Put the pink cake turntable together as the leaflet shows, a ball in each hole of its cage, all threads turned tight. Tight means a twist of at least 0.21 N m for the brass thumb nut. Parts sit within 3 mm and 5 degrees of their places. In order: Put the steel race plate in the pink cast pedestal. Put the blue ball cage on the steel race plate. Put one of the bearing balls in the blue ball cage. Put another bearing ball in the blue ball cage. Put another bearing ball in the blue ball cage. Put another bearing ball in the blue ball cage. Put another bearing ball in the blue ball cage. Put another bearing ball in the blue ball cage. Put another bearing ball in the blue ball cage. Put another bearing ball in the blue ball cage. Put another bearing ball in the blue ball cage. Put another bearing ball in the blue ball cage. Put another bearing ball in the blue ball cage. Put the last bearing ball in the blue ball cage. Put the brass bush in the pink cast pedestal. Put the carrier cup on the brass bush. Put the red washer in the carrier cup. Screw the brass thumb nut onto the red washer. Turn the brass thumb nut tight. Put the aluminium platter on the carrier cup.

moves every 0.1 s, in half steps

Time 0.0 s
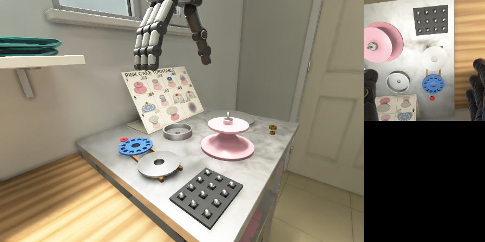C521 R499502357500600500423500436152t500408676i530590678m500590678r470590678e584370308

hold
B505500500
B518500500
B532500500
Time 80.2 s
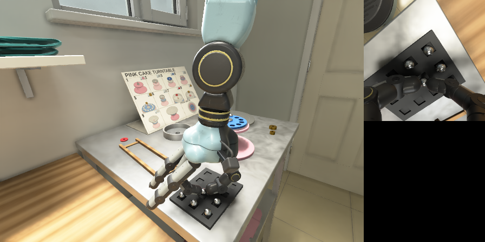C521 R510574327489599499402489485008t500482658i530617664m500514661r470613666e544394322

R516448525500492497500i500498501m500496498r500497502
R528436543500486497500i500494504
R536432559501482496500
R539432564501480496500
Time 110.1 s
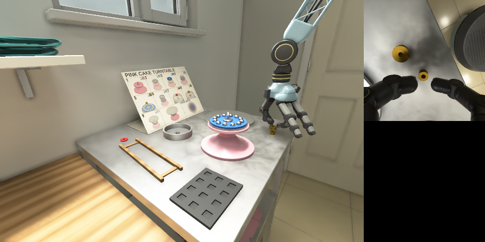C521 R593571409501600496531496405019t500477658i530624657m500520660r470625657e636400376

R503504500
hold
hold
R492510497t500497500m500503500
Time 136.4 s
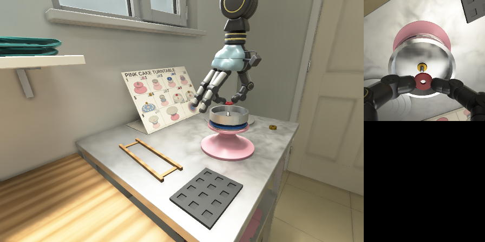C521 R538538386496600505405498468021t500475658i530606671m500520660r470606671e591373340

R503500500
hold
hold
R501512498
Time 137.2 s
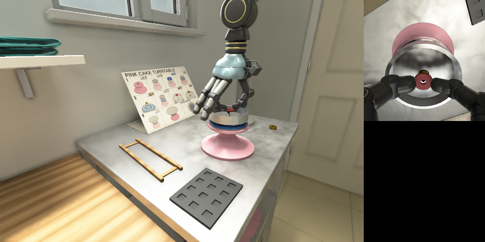C521 R538544385497600504405498468021t500475658i530606671m500520660r470606671e589376343

R499510504
R498506506
R499506504
R499506502
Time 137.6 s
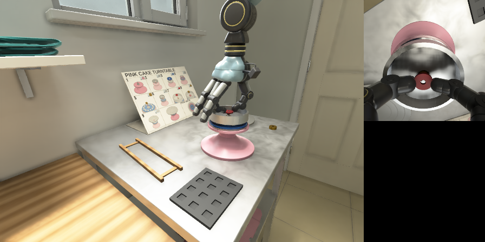C521 R538546386497600504405498468021t500475658i530606671m500520660r470606671e588378344

R499506502
R502506501
R502506501
R500504500
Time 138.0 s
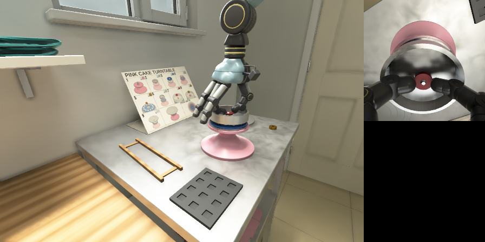C521 R538547386497600504405498468021t500475658i530606671m500520660r470606671e587378345

R500502500
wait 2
Rt500501499m500498499
R500496500t500499500m500499500
R500478500m500501500
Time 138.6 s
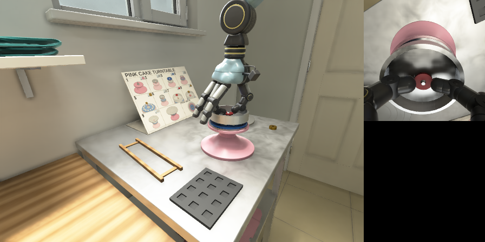C521 R538547386497600504405498468022t500475658i530606671m500520660r470606671e587378345

R504458501500498500500t500499500
R527454508500488500500t500498500i500503498m500504500r500503498
R550462520500476500500t500496500i500511493m500506500r500511493
R568478529500468500500t500497500i500513491r500514490
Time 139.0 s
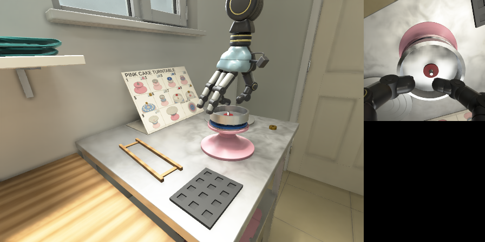C521 R544538388496600505409499459027t500473658i530609668m500523660r470610669e596373342

R574490531500466500500t500499500i500512491r500512491
R577498530498464499500i500509493
R578500533498464499500i500506495r500505496
R578502533500464500500i500504497r500504496
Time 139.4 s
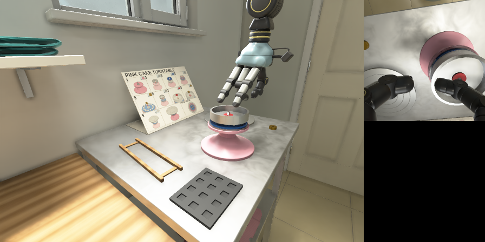C521 R558537394496600503422499438031t500472658i530622659m500526660r470621661e611372347

R578506533500464500500r500503497
R576512535498464499500r500504496
R575518536498464499500
R573528539500464500500
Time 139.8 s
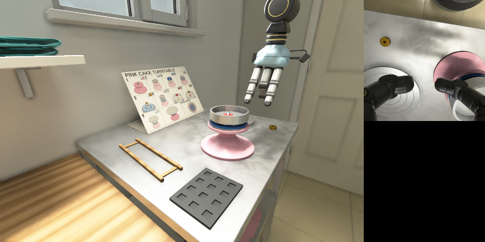C521 R577539402495600501445498417031t500472658i530625657m500526660r470621660e626375352

R569540541500464500500
R565556546500464500500
R559570549500468500500
R550578547503472500500
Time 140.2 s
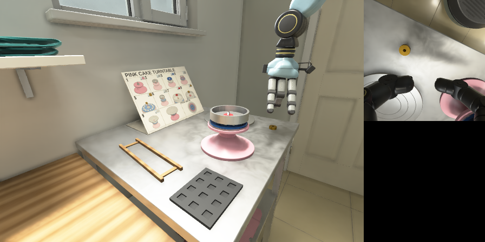C521 R591551412494600499470497405031t500472658i530625657m500526660r470621660e639386364

R540580543503476500500
R532572537501480498500
R526558532501484498500
R516540522502488501500
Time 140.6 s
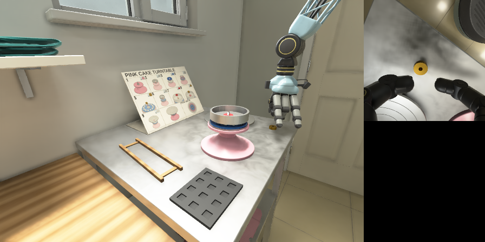C521 R599567420495600498486497401031t500472658i530625657m500526660r470621660e644399375

R510526513502492501500
R505512506
hold
hold
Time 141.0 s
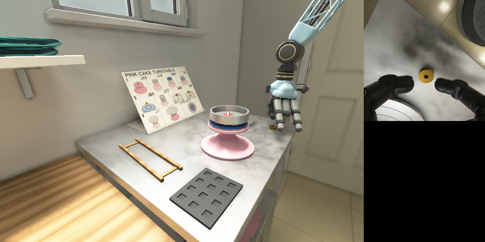C521 R600570422494600499490498401031t500472658i530625657m500526660r470621660e646403377

hold
R495510496499500494500
R489522494500500490500
R486528495
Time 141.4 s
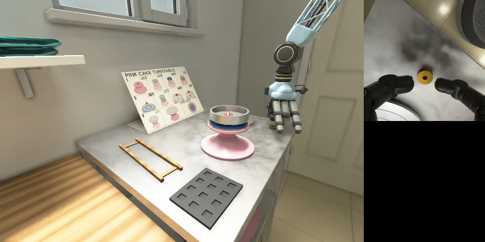C521 R599573421498600498490498401031t500472658i530625657m500526660r470621660e641404378

R492528497501500496500
R500522500500500497500
R499516502
R500508500
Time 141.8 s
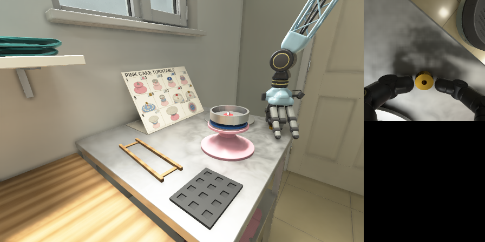C521 R599578421500600498489498401031t500472658i530625657m500526660r470621660e637407381

hold
hold
hold
R500500500t500502500m500498500r500504497
Rt500505500m500495500
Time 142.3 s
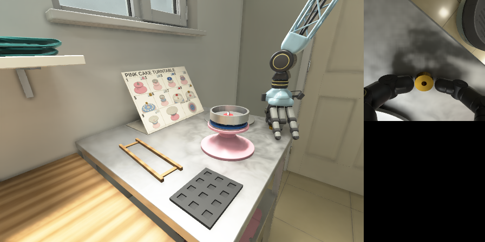C521 R599578421500600498489498401030t500472658i530625657m500526660r470622660e637407381

Rm500495500
Rt500504500m500495500
Rt500499499m500498499
Rt500500498i500497502m500496497r500495504
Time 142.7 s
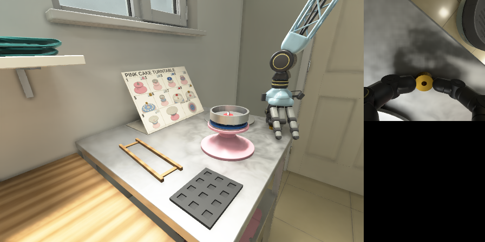C521 R599578421500600498489498401024t500475658i530624657m500523661r470624657e637407381

Ri500494505r500493506
Rt500503499i500493506m500496499r500493506
R500500500500502500500i500492506m500497500r500492506
Ri500492506r500492506
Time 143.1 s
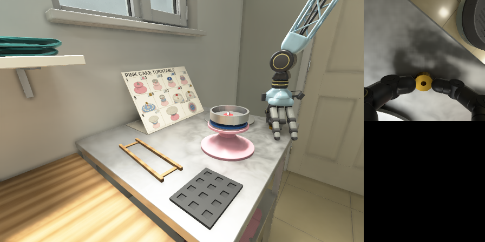C521 R599578421500600498489498401022t500475657i530617663m500521659r470617664e637407381

R500498500i500494505r500493505
R500486500i500493504r500494504
R497472498500496500500i500496502m500496499
R486456489500490500500t500502499i500499501r500497502
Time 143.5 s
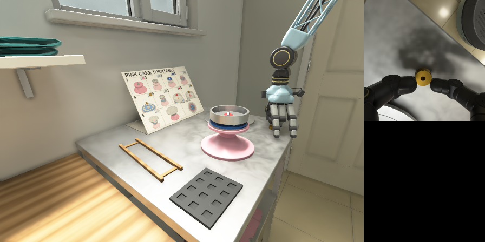C521 R598574421500600498491498400018t500477657i530608669m500518659r470608669e637405379

R473444482500484500500t500502499i500497502m500497499r500497502
R455432474500476500500t500502500i500497502
R455442474500476500500t500502501i500515488m500499501r500517487
R476472485t500504501m500497501
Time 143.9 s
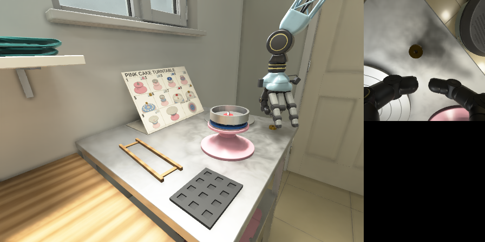C521 R589561416500600499506499400014t500479657i530615665m500516659r470615665e636396373

R495496496t500504501
Rt500505500m500496500
Rt500504500m500496500r500502498
Rt500504500m500496501
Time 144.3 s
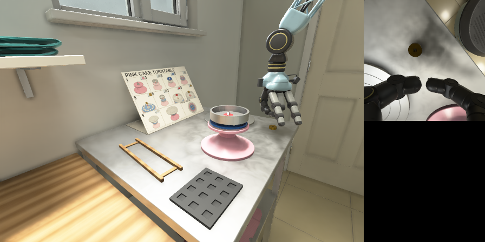C521 R590561416500600499506499400005t500484658i530624657m500512660r470624657e637395373

R500500500t500504500m500496501
R502500501t500499500m500504500
R511502506500506500500t500494500m500508500
R520508513500512500500t500490500m500512500
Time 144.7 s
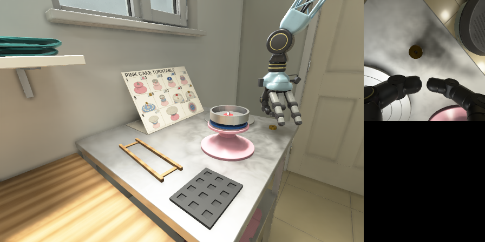C521 R591561416500600499504499400006t500484658i530624657m500514660r470624657e637395373

R531524518500516500500t500488500m500512500
R534538521500518500500m500509500
R528536516500516500500
R520524513500512500500
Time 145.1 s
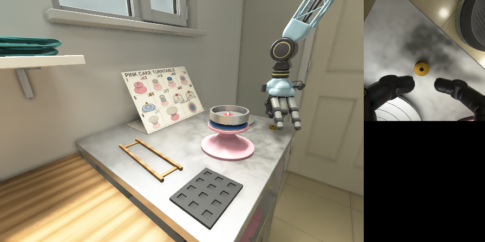C521 R598569420500600498491498400030t500473658i530624657m500526660r470624657e639400376

R511510506
hold
hold
hold
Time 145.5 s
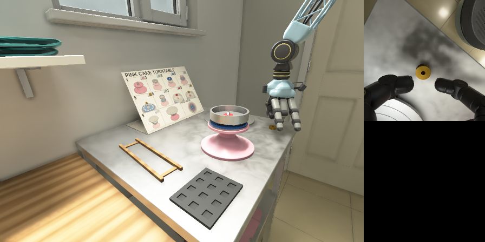C521 R599569421500600498489498401031t500472658i530624657m500526660r470624657e639401377

R500516500
R500530500
R499534502
R499528502
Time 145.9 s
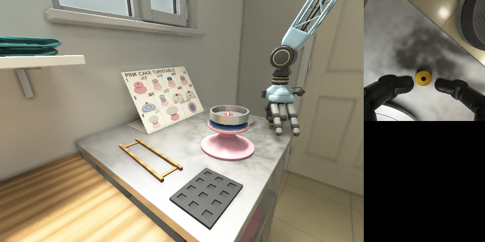C521 R599575421500600498490498401031t500472658i530624657m500526660r470625657e638405379

R500522500
R500516500
R500508500
hold
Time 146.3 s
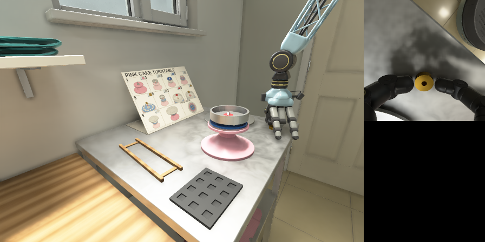C521 R599578421500600498490498401031t500472658i530624657m500526660r470625657e637407381

hold
Rt500505500m500496500
Rt500507500m500495500
Rt500506500m500495500
Rt500501500m500495500
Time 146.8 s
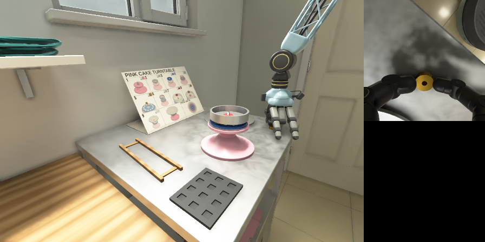C521 R599578421500600498490498401023t500476658i530624657m500523661r470625657e637407381

Rt500499499i500499501m500497498r500499501
Rt500500498i500494505m500496497r500494505
Ri500493506r500493506
R500500500500502500500t500503499i500492506m500496499r500492506
Ri500492506r500492506
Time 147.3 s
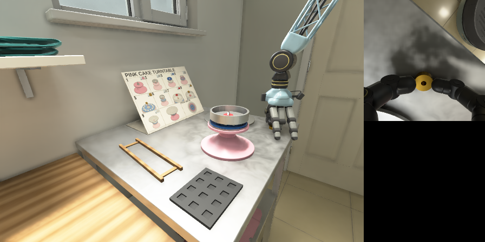C521 R599578421500600498489498401022t500475657i530618663m500521659r470618662e637407381

Ri500493505m500497500r500492506
R500492500i500492505r500493505
R500480500m500497499r500493505
R492464494500494500500t500503499i500495503m500497499
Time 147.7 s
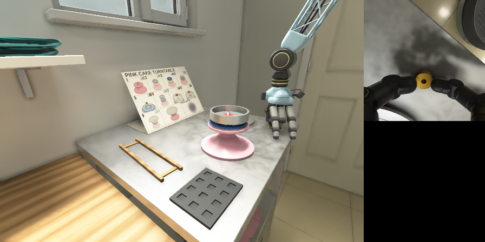C521 R598577421500600498489498401020t500476658i530609668m500520660r470610668e637406380

R481450486500488500500i500497502m500496498r500496502
R462436477500480500500
R447428468500472500500
R439426465498466499500
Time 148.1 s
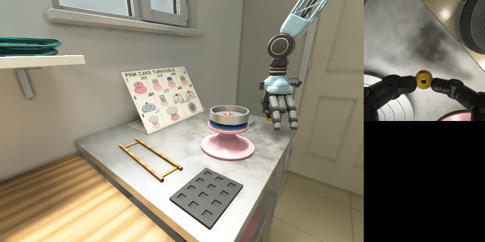C521 R591563417500600499503499400020t500476658i530606671m500520660r470605671e637396373

R436428462498464499500m500496499
R436432462500466500500
R434436458500466500500
R433444460497464500500
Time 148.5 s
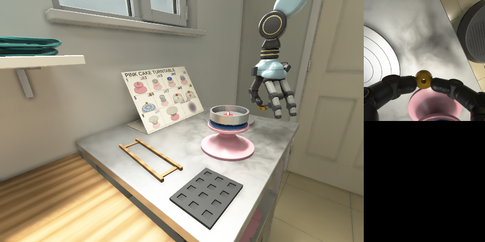C521 R577548408501600499530499405020t500476658i530606671m500520660r470605671e633387366

R433454463497464500500
R434464461500464500500
R434470458500464500500
R433480460497464500500
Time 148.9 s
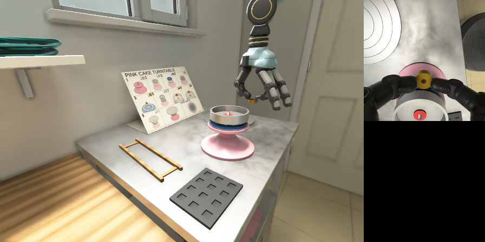C521 R564540401501600500552499415020t500476658i530606671m500520660r470605671e629383362

R436490462497464500500
R436496462499466502500
R434498461500466500500
R442498467500470500500
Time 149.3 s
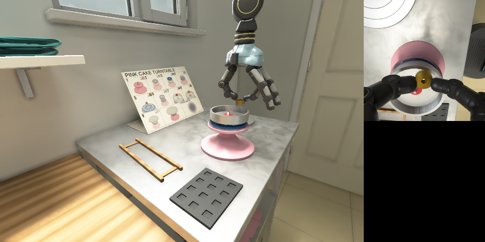C521 R548537391502600499576498435020t500476658i530606671m500520660r470605671e623385364

R453500473499476502500
R467500478499480502500
R476500485500486500500
R484500491500492500500
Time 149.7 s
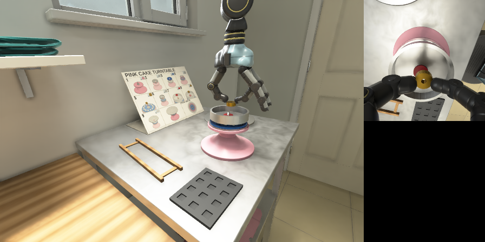C521 R540537386502600499585498447020t500476658i530606671m500520660r470605671e618387365

hold
R500498500
hold
hold
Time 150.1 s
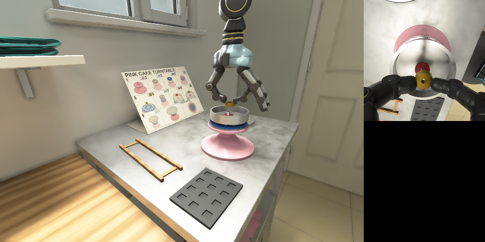C521 R539537386502600499586498448020t500476658i530606671m500520660r470605671e618387365

R499508502
R499518502
R498522503
R499518502
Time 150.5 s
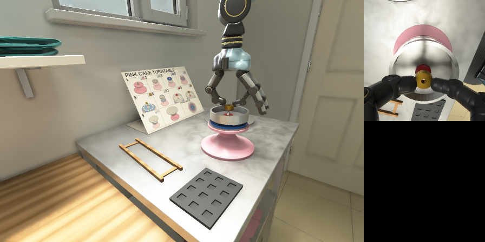C521 R538541386502600499586498448020t500476658i530606671m500520660r470605671e617389367

R498512499
R498508496
R498506496
R500504497
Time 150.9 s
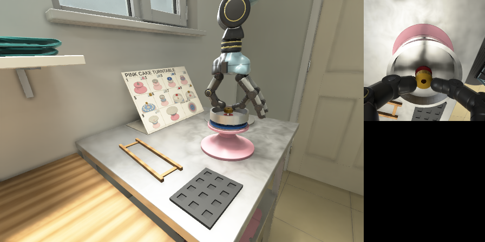C521 R538543386502600499586498448020t500476658i530606671m500520660r470605671e615390368

R498504499
R498506499
R500506500
R500504500
